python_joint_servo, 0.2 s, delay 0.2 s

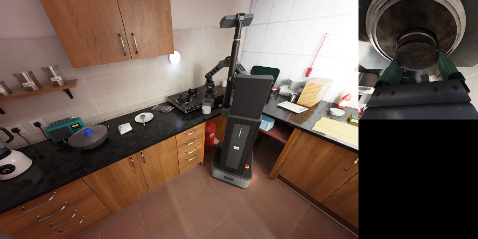R joints -59 45 85 -23 48 91, 384 437 975, 28 -9 -96, 30 95 0, 83. Torso joints 581. Base. Camera -1222 59 1583, 73 40 -55, 44 -90 -7
arm.servo_j([-1.031, 0.785, 1.478, -0.394, 0.843, 1.596])
arm.gripper.move(0.083)
torso.move(0.581)
base.move(0.000, 0.000, 0.000)

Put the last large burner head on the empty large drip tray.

arm.servo_j([-1.016, 0.796, 1.470, -0.388, 0.836, 1.577])
arm.gripper.move(0.072)
base.move(0.000, 0.000, 0.001)
